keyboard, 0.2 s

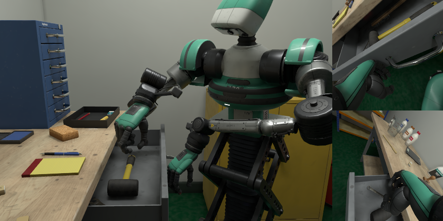R -91 303 713, 0 100 -1, -62 0 -78, 13, tips 17 27 107, 17 67 108, 6 44 74, -10 40 66, -21 39 59. L 55 476 830, 19 98 4, 95 -19 25, 25, tips 15 -27 124, 21 -67 125, 4 -66 125, -12 -67 122, -28 -70 109. Camera 493, 0 25 97, 100 0 0

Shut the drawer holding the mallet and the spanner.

R> r36 w13 x1 L> a26 f5 s3 k2 e2 j6
